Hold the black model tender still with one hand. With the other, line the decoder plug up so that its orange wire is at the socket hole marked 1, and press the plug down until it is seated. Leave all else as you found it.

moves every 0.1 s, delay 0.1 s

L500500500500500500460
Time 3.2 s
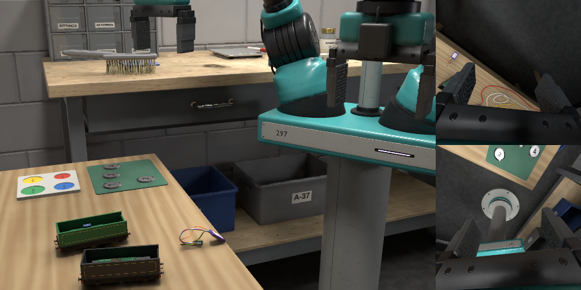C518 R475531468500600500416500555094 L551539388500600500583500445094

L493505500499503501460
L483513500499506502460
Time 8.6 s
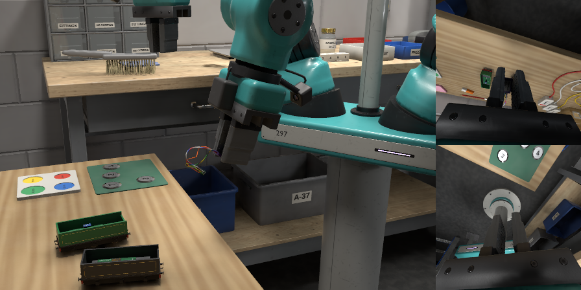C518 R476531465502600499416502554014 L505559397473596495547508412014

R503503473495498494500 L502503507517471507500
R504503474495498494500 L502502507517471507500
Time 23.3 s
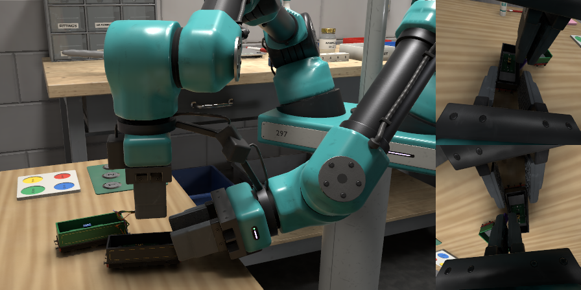C518 R481574383500600500515500401005 L487579380405526485484500599034

R500510492
R501508494 L500501500
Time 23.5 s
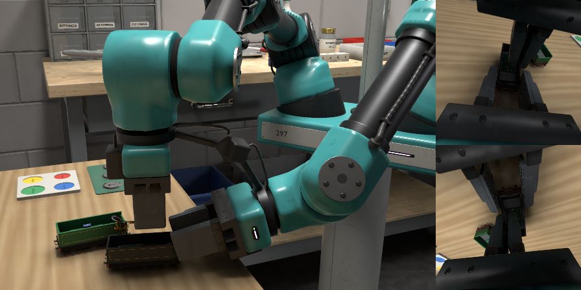C518 R481577381500600500515500401005 L487579380405526485484500599034

R500507496
R500505497
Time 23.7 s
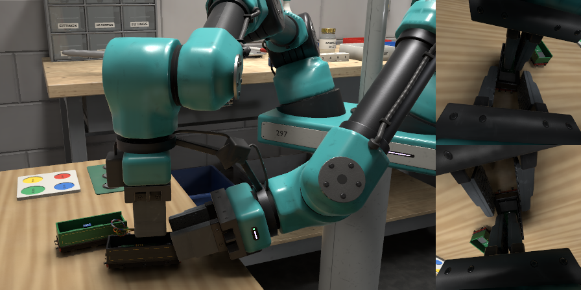C518 R481578380500600500515500401005 L487579380405526485484500599034

R500504499
hold
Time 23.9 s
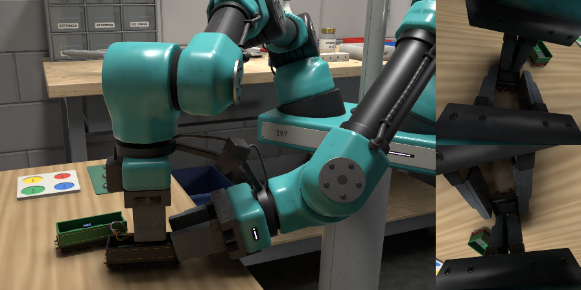C518 R481579379500600500515500401005 L487579380405526485484500599034

hold
hold
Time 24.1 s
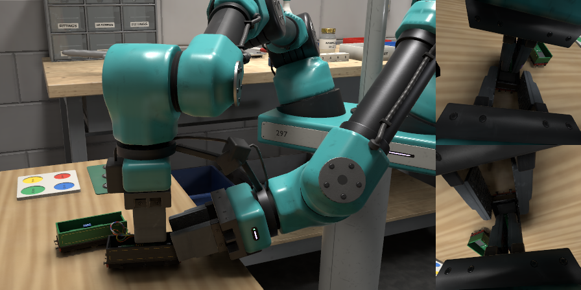C518 R481580379500600500515500401005 L487579380405526485484500599034

hold
hold
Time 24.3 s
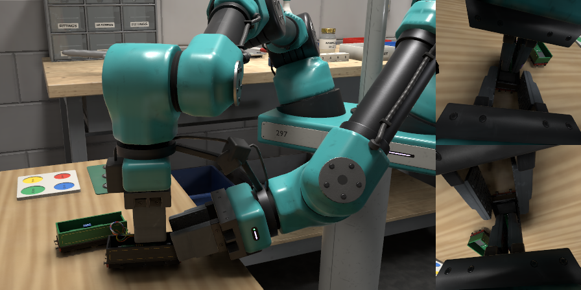C518 R481580379500600500515500401005 L487579380405526485484500599034

R500501500
R500502500
R500503500
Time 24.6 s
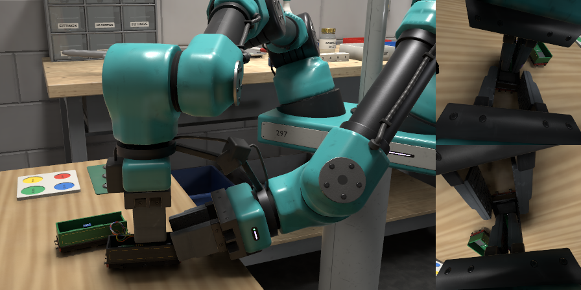C518 R481580379500600500515500401005 L487579380405526485484500599034

R500504500
R500504500
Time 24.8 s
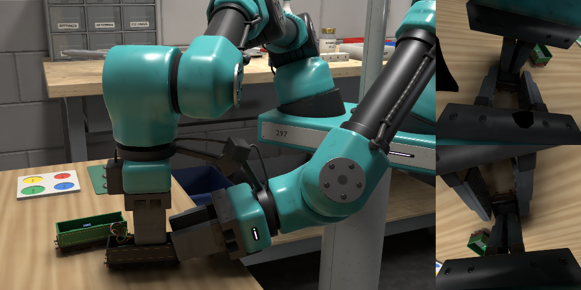C518 R481580379500600500515500401005 L487579380405526485484500599034

R500505501
R500506501
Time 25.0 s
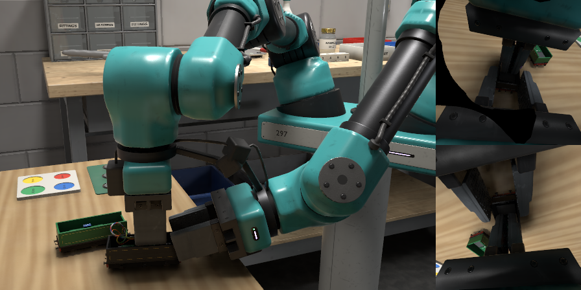C518 R481581379500600500515500401005 L487579380405526485484500599034

R500507501
R500509501
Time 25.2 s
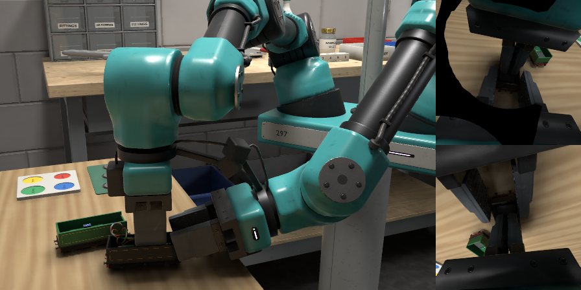C518 R481581379499600499515499401005 L487579380405526485484500599034

R500510501
R500511501
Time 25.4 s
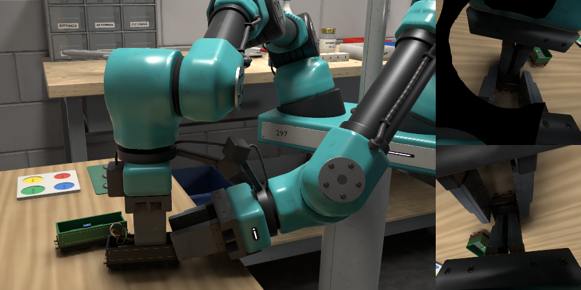C518 R481581379499600499514499401005 L487579380405526485484500599034

R501512501
R501512502
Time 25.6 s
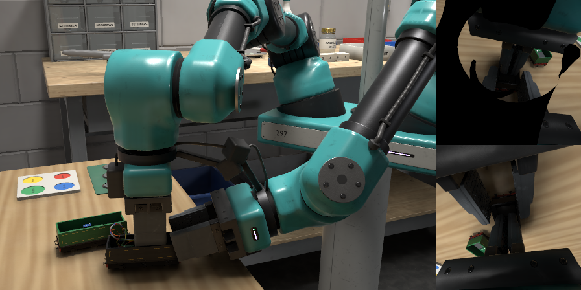C518 R481582379499600499514499401005 L487579380405526485484500599034

R501511502
R500500500
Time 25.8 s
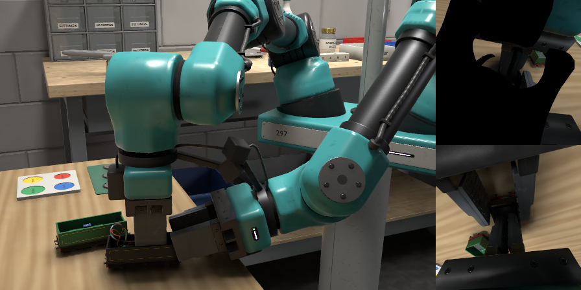C518 R481582379499600499514499401005 L487579380405526485484501599034

hold
R500500500500500500500
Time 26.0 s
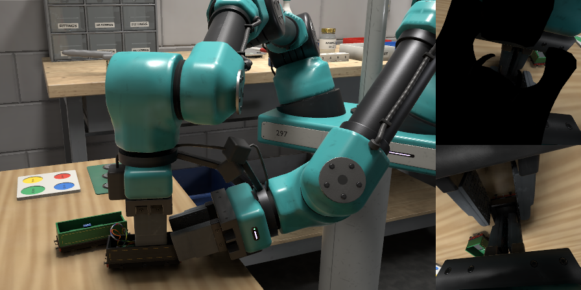C518 R481582379499600499514500401005 L487579380405526485484500599034

hold
hold
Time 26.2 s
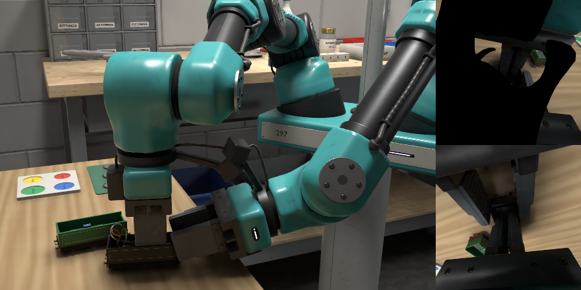C518 R481582379500600500514500401005 L487579380405526485484500599034

hold
hold
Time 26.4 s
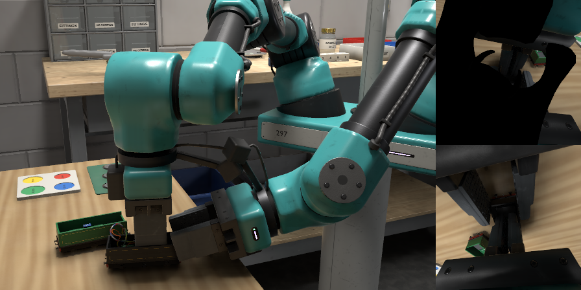C518 R481582379499600499514500401005 L487579380405526485484500599034

R500499500
hold
hold
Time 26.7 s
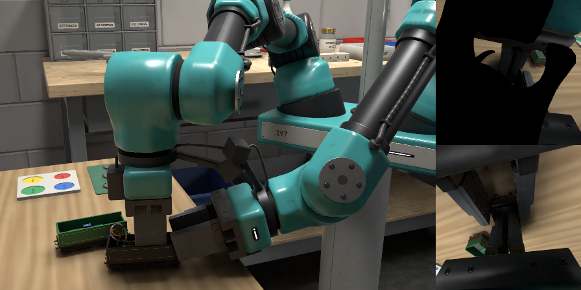C518 R481582379499600499514500401005 L487579380405526485484500599034

R500499500500500499510
R500500500500500499504
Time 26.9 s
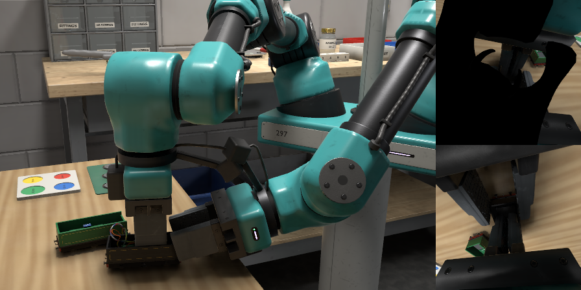C518 R481582379499600500514500401005 L487579380404525485484500599034

R500500500500500500500
hold
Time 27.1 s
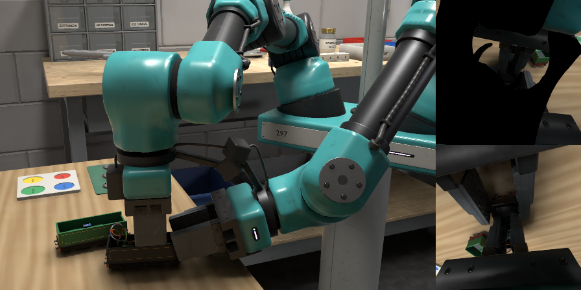C518 R481582379500600500514499401010 L487579380405526485484500599034

R500497500
R500492500
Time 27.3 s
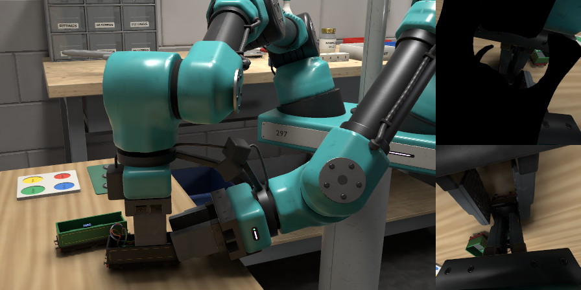C518 R481582379500600500515500401008 L487579380405526485484500599034

R500483500
R500474500
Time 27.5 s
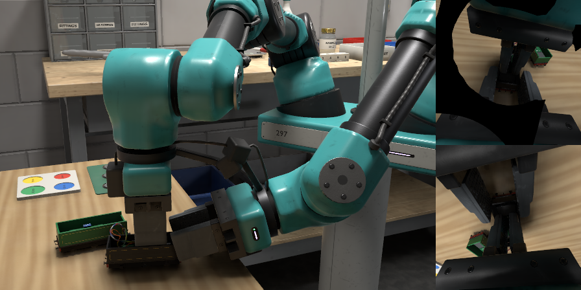C518 R481580379500600500515500401008 L487579380405526485484500599034

R501467503
R503463508
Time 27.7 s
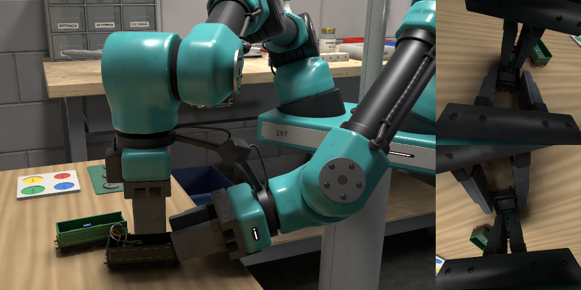C518 R481575379500600499514499401008 L487579380405526485484500599034

R503470509
R502486505
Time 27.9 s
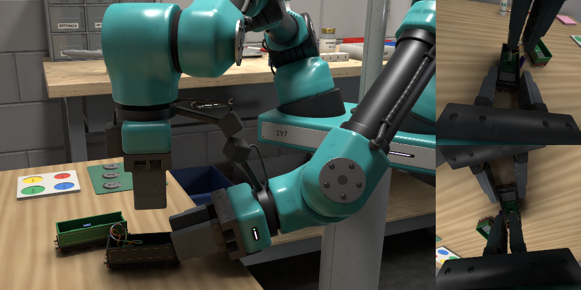C518 R482567381500600499514499401008 L487579380405526485484500599034

hold
hold
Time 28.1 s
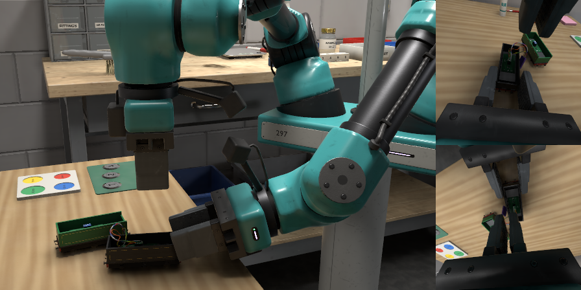C518 R482563382500600499514499401008 L487579380405526485484500599034

R501498502 L499499499
R502495505 L498498498
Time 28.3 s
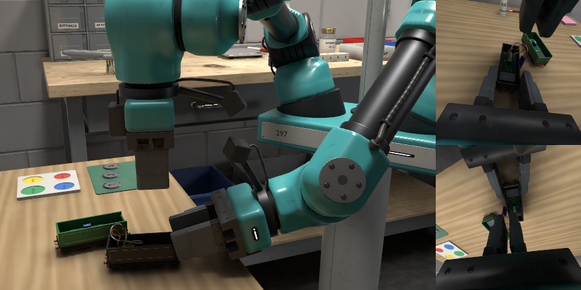C518 R482563382500600499515500401008 L487579380405526485484500599034

R503492510 L496497494
R504490513 L494498491
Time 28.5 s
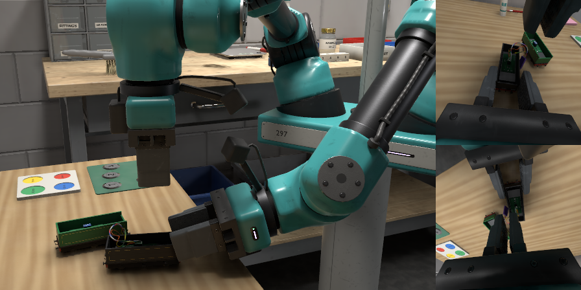C518 R482562383500600499515499401008 L487579380405526485484500599034

R505488513 L493499488
R505488513 L492499486
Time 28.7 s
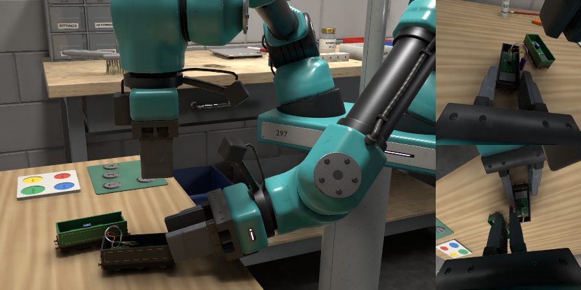C518 R483560386500600499514499401008 L486579378405526485485500599034

R505488514 L492500487
R505489513 L493501490
